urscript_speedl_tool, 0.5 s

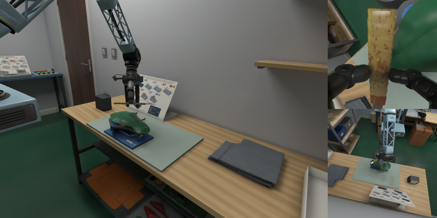R -165 303 866, 6 85 -52, -10 52 85, 25, tips 0 -30 160, 30 127 155, 0 19 158, -30 120 161. Base. Camera 514, 1 36 93, 100 -4 0

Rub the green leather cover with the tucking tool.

speedl(in_tool([0.100, 0.072, -0.018, 0.23, 0.17, 0.26]), a=5)
rq_move(238)
set_thumb([0.000, 0.000, 0.000])
set_index([0.000, 0.000, 0.000])
set_middle([0.000, 0.000, 0.000])
set_ring([0.000, 0.000, 0.000])
set_base([0.000, 0.000, 0.000])
